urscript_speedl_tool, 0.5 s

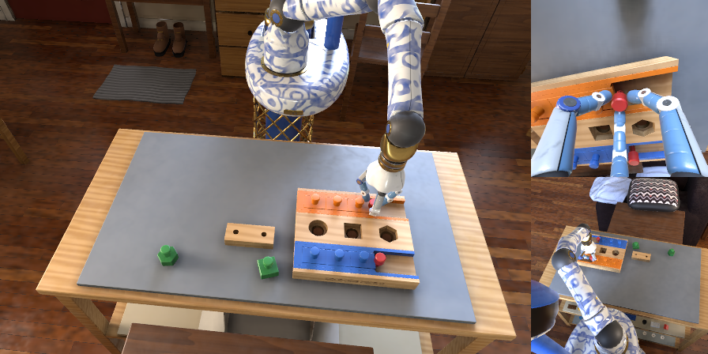R 280 772 583, -3 100 1, 68 3 -73, 26, tips 0 -21 146, 18 11 145, -18 11 146. Base. Camera 843, 0 76 65, 100 -1 0

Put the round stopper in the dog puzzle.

speedl(in_tool([0.000, 0.000, -0.018, 0.00, 0.00, 0.00]), a=5)
rq_move(187)
set_thumb([0.000, -0.006, 0.002])
set_index([0.003, 0.003, 0.002])
set_middle([-0.006, 0.003, 0.001])
set_base([0.000, 0.000, 0.000])
